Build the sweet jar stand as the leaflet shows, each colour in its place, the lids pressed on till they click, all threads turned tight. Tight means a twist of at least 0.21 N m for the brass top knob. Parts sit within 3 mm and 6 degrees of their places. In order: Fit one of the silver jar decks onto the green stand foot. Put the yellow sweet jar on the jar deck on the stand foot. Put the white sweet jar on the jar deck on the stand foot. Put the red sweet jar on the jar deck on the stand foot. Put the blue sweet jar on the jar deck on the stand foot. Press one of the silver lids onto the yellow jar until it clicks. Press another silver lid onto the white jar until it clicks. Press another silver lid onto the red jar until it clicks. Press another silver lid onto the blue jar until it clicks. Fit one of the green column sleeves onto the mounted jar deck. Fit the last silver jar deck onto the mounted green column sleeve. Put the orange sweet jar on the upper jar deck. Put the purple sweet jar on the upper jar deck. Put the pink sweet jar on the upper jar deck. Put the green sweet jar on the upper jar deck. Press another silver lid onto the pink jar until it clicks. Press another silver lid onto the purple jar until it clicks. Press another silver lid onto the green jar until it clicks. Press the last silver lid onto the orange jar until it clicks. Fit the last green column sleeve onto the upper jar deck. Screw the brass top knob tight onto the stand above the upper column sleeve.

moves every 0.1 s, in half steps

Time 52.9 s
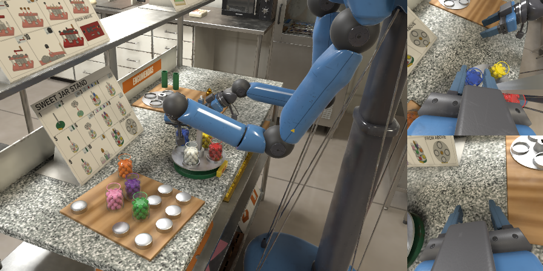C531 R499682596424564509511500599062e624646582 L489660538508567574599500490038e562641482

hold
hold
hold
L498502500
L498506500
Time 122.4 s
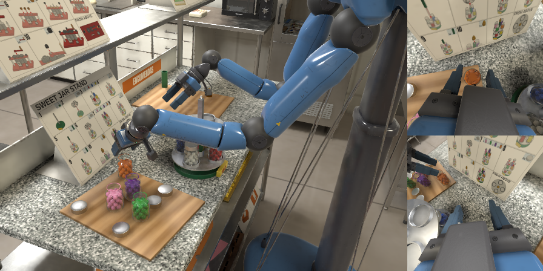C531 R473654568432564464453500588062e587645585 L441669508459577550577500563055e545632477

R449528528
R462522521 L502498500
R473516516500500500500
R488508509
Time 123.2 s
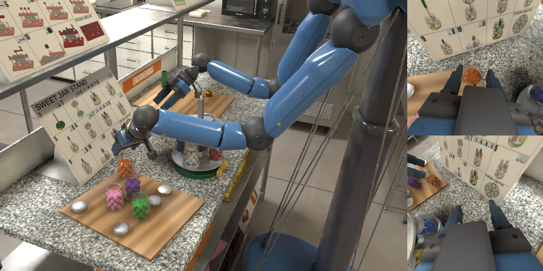C531 R464659574433564464452500588062e580643587 L441669507459576550577500563055e545632477

L500514498
R500500500 L500528498
L500528500
L500522500
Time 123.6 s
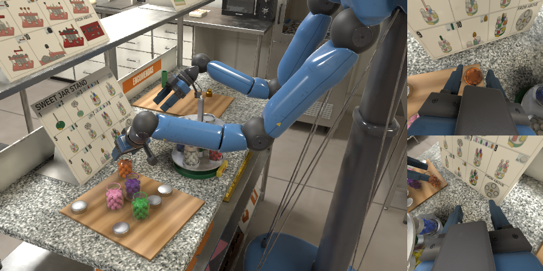C531 R464659574433564464452500588062e580643587 L441674507459576550577500563055e545632477

L500514500
hold
hold
L502498500500500500460
L502498500500500500460
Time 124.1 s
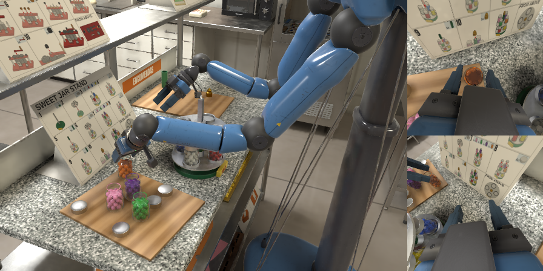C531 R464659574433564464452500588062e580643587 L441675507459576550577500563055e545632477

L500500500500500500460
L500500500500500500460
L500500500500500500490
L500500500500500500490
L500496500500500500490
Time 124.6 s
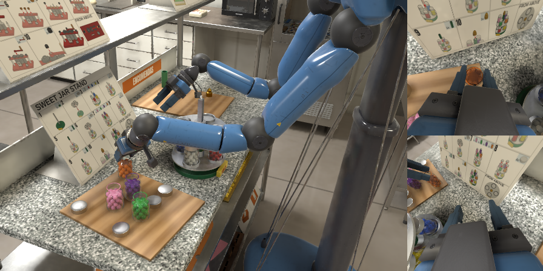C531 R464659574433564464452500588062e580643587 L441675507459576550577500563039e545632477

L500482500
L502464502
L510446508
L521434518
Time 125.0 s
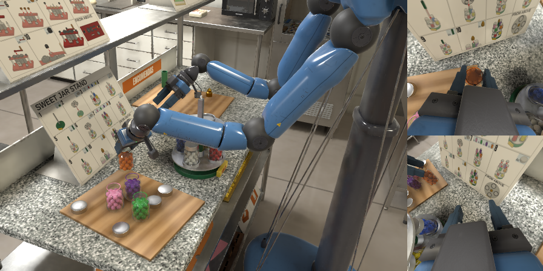C531 R464659574433564464452500588062e580643587 L442666508459576550577500564039e546632477

L535430529500498500500
L546430539
L550428546502496500500
L552430548
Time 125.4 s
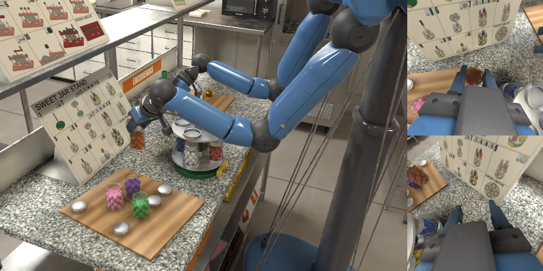C531 R464659574433564464452500588062e580643587 L451652516458576549576500565039e551635480

L554432547500498500500
L553434545500496498500
L556436547
L560440548500498500500
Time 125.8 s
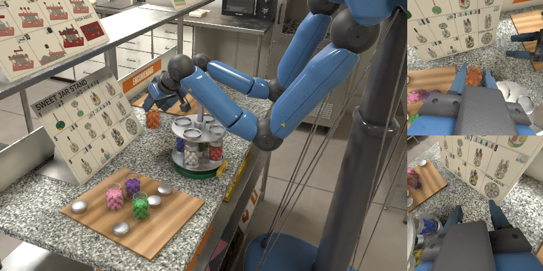C531 R464659574433564464452500588062e580643587 L463638526457577547574500567039e554637485

L566448548500496500500
L571456549502496500500
L576470552502496500500
L580484554
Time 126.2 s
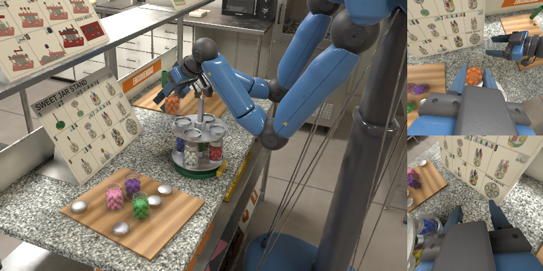C531 R464659574433564464452500588062e580643587 L480628538455576546571500570039e559639490

L583494549500498500500
L586498542500496500500
L584502528
L579504513500498500500
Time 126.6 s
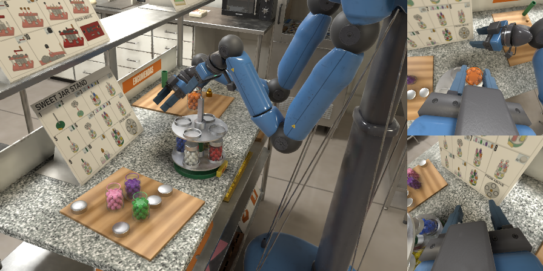C531 R464659574433564464452500588062e580643587 L497628546453576545570500572039e570642492

L564510502
L547516498500498498500
L528520498
L512520499
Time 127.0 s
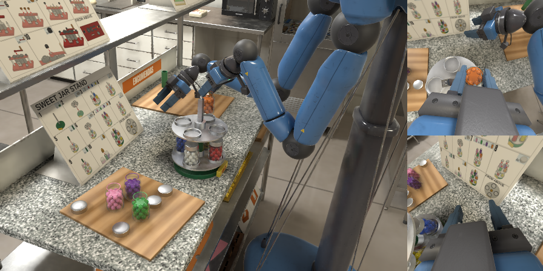C531 R464659574433564464452500588062e580643587 L508632546453577544568500573039e579645489

L504510499
L500502500
hold
hold
L502500500
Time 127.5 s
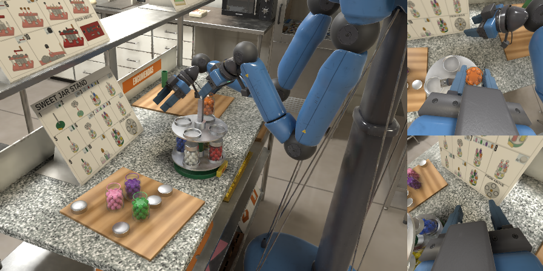C531 R464659574433564464452500588062e580643587 L508632546453577544569500573039e580645488

L502504502
L500506502
L500508500
L500510500
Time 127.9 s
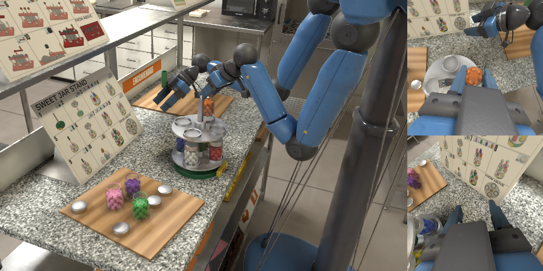C531 R464659574433564464452500588062e580643587 L508634546453577544569500573039e581646487

L500510500502500502500
L502508500
L502508500500500500500
L500510500
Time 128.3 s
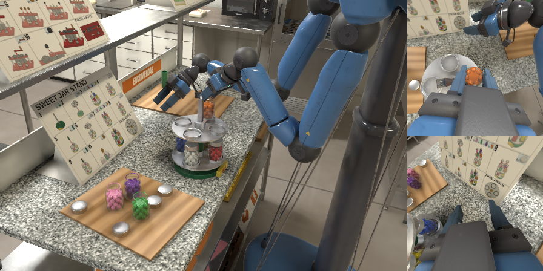C531 R464659574433564464452500588062e580643587 L508636546453576544569500573039e583646486

L500510500
L500508500
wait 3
L500500500500500500516
hold
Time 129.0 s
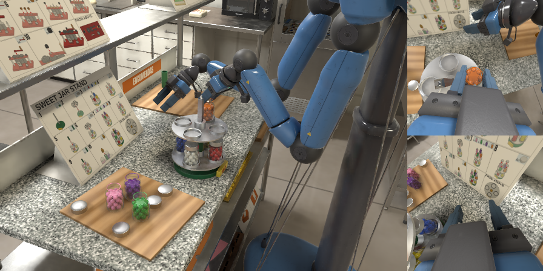C531 R464659574433564464452500588062e580643587 L508638546453576544569500573039e584646485

hold
hold
hold
hold
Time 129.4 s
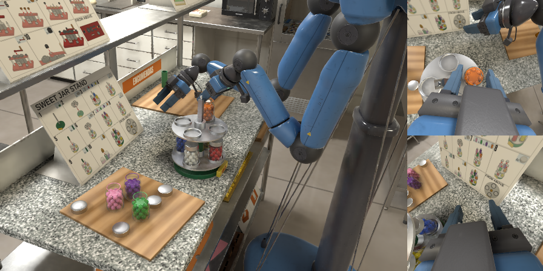C531 R464659574433564464452500588062e580643587 L508638546453576544569500573055e584646485

L502496500
L502482500
L500466500
L491462498
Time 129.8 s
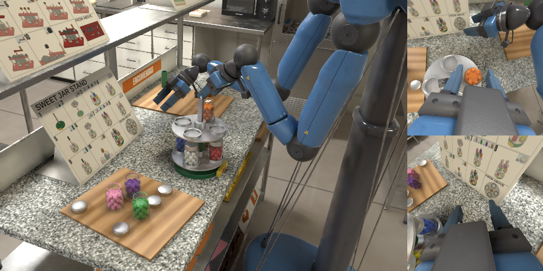C531 R464659574433564464452500588062e580643587 L508633546453576544569500573055e582646486

L481464496498498498500
L462474494498494498500
L444488490498492498500
L431504477497490497500
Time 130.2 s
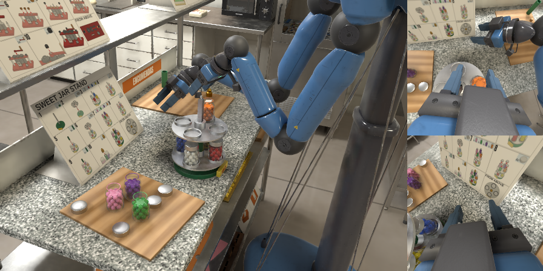C531 R464659574433564464452500588062e580643587 L498629544452578541565500576055e573643491

L426512462497490497500
L430518444497490497500
L435524433497488497500
L440528427497488497500
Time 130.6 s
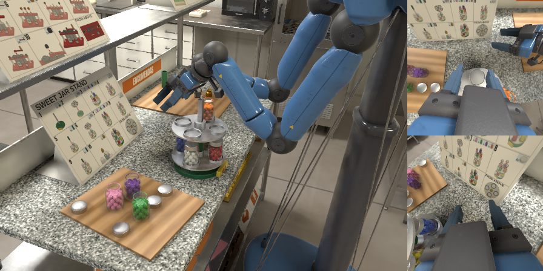C531 R464659574433564464452500588062e580643587 L483634531452580535559500581055e566641489

L446532426498488498500
L450538425498488498500
L452542425497488497500
L454544426497488497500
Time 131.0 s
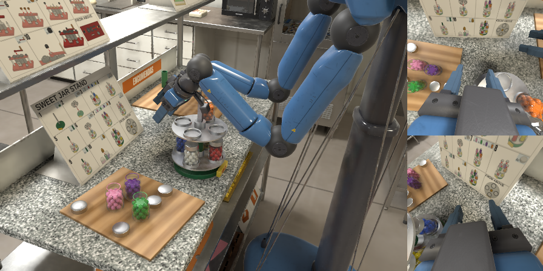C531 R464659574433564464452500588062e580643587 L471643514451582530551499586055e564641484

L456546426497490497500
L456546426497490497500
L456544426498488498500
L458544425498488498500
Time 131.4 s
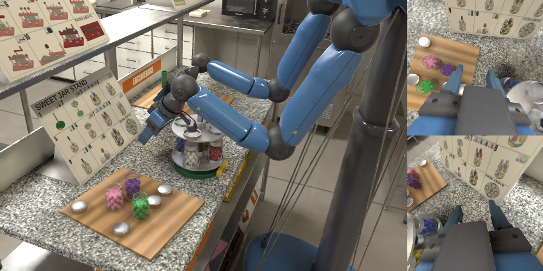C531 R464659574433564464452500588062e580643587 L461653498451584525544500590055e562641479

L458544425497488497500
L459542429497490497500
L463540439498492498500
L473540453500492498500
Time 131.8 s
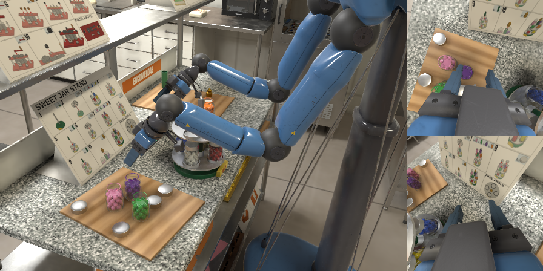C531 R464659574433564464452500588062e580643587 L453663483452585520538500593055e557639475

L482536467500494498500
L489528480
L496522491498498500500
L500512498
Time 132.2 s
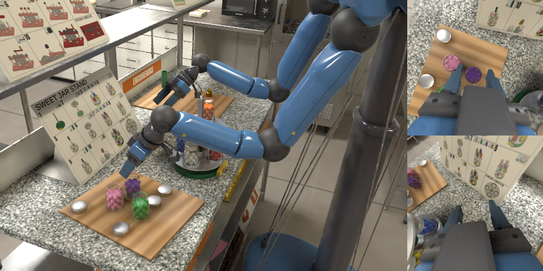C531 R464659574433564464452500588062e580643587 L451669479452586519536500593055e556638474

hold
hold
hold
L502514500
L502528500
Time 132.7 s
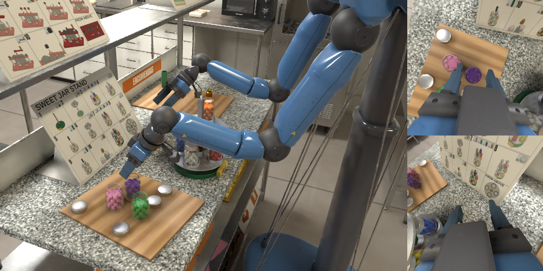C531 R464659574433564464452500588062e580643587 L451669479452586518536500593055e557639474

L502530500
L500522500
L500512500
hold
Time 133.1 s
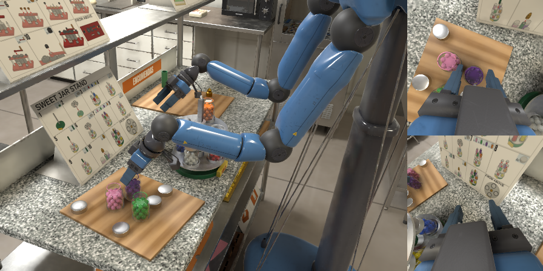C531 R464659574433564464452500588062e580643587 L451675479452586518536500593055e558639474

hold
L502500500500500500460
L502500500500500500460
L500498500500500500460
L500498500500500500460
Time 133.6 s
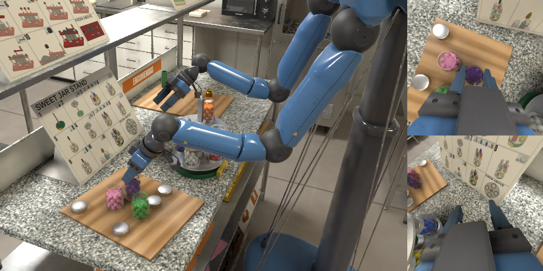C531 R464659574433564464452500588062e580643587 L451675479452586518536500593039e558639474

L500500500500500500490
L500500502500500500490
L500488502500500500490
L500470500
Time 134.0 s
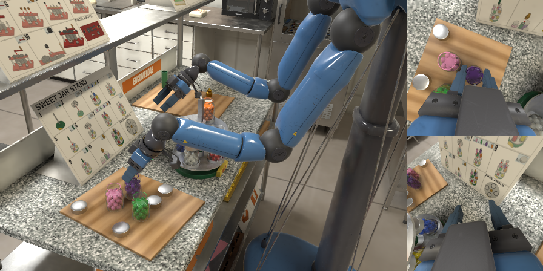C531 R464659574433564464452500588062e580643587 L451674479452586518536500593039e558639474

L504452507
L509442521
L515436540
L524436560
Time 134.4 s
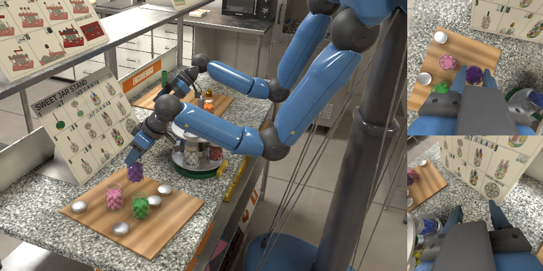C531 R464659574433564464452500588062e580643587 L453661485452586518535500594039e557639475

L529440573
L530442579
L530440579
L530436575500502500500
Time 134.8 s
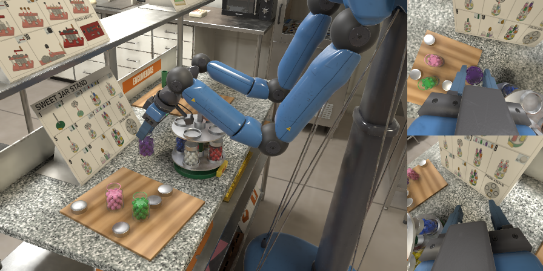C531 R464659574433564464452500588062e580643587 L460648503452586518535500594039e557639481

L528436576
L528440576
L524448577
L520466579
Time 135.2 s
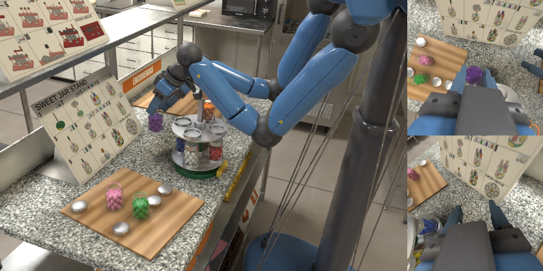C531 R464659574433564464452500588062e580643587 L466635520452586518536500593039e554636489

L523480575
L533488564
L546486549
L561482535
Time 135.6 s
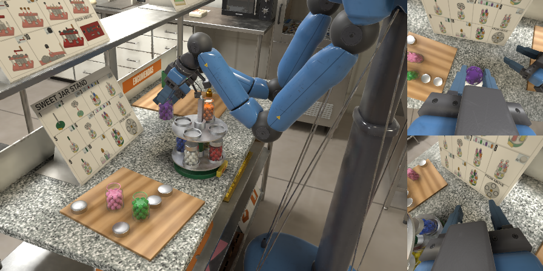C531 R464659574433564464452500588062e580643587 L473633532452586518536500593039e555636496

L567484526502500500500
L561492517
L545502508
L528512504
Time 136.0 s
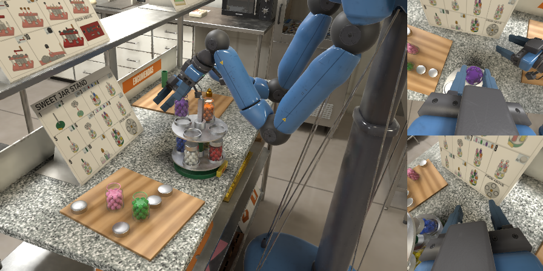C531 R464659574433564464452500588062e580643587 L486631536452585519536500593039e562638497

L513514503
hold
hold
hold
L500502498
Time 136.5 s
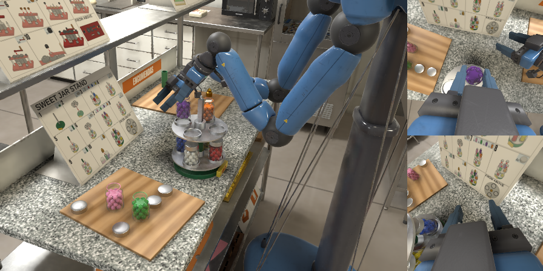C531 R464659574433564464452500588062e580643587 L487633537452586519536500593039e564639496

L500506498
L502508500
L500508500
L500508500
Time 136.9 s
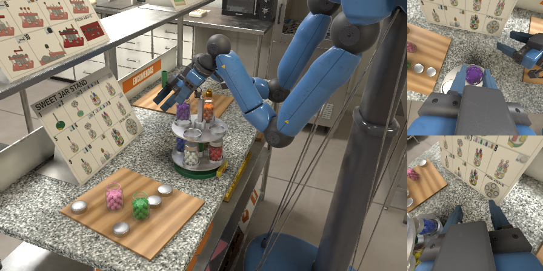C531 R464659574433564464452500588062e580643587 L487634536452586519536500593039e565640495

L500508500
L502508500
L502508500
L500508500
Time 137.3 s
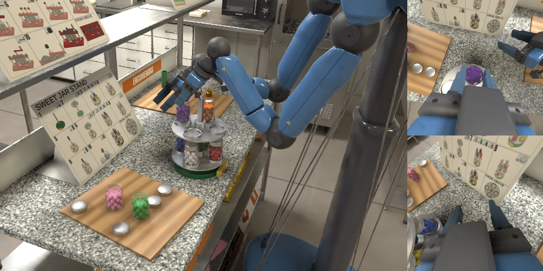C531 R464659574433564464452500588062e580643587 L487637536452586519536500593039e566641495

L500510500
hold
L502502500
hold
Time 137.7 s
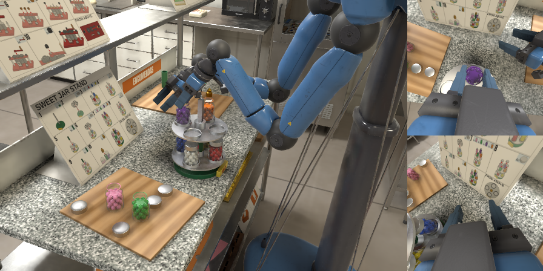C531 R464659574433564464452500588062e580643587 L487638536452586519536500593039e567641494

hold
L500500500498498500516
hold
L500500500500500500500
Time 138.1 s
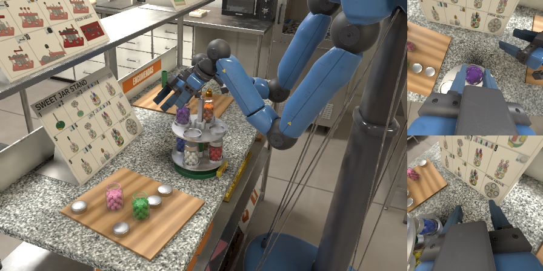C531 R464659574433564464452500588062e580643587 L487638536451586518535501594039e567641494

hold
hold
hold
hold
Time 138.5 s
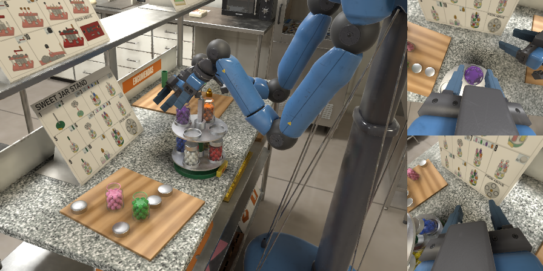C531 R464659574433564464452500588062e580643587 L487638536452586518535500594055e567641494

hold
L500496500
L502482498
L500468498
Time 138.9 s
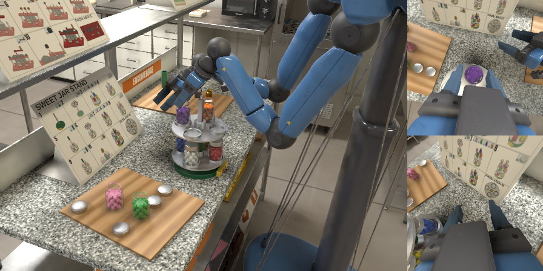C531 R464659574433564464452500588062e580643587 L487636536452586518535500594055e566641495

L490464492501500504500
L478470485501500506500
L462486476504500509500
L445502465505500513500
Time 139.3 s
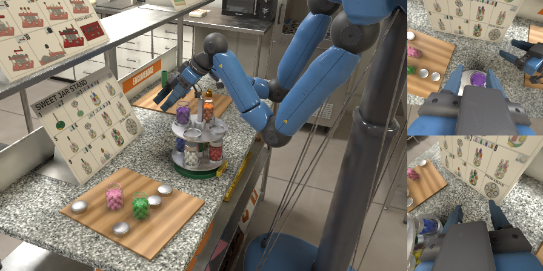C531 R464659574433564464452500588062e580643587 L480631532447582520535500594055e562639495

L435516449505500513500
L434524437505500511500
L444528425
L454528416
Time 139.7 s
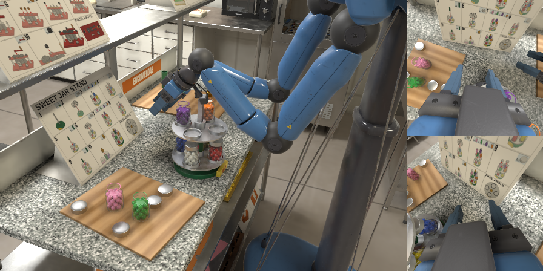C531 R464659574433564464452500588062e580643587 L467637517442578522536500593055e562640487

L458530415
L460536417
L459540419
L457542422500498502500
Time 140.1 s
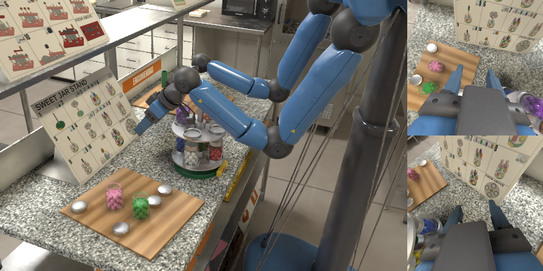C531 R464659574433564464452500588062e580643587 L458645499442578522536500593055e561640480

L455544422
L457544422500500502500
L459542421
L459542421
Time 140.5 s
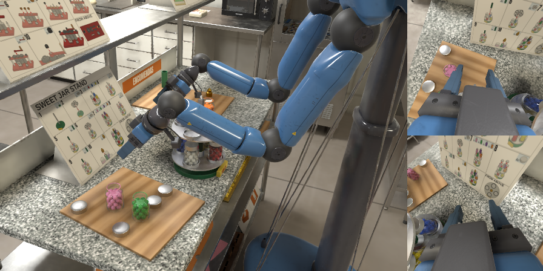C531 R464659574433564464452500588062e580643587 L449654483441578523536500593055e558639474

L462540425498498502500
L466538432
L473538447500500502500
L479536464
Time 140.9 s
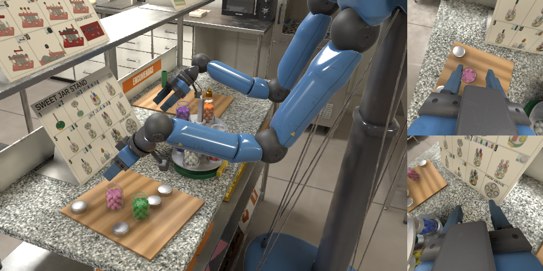C531 R464659574433564464452500588062e580643587 L441664467440577523535500594055e553637469

L489530480
L496522491
L500512498
hold
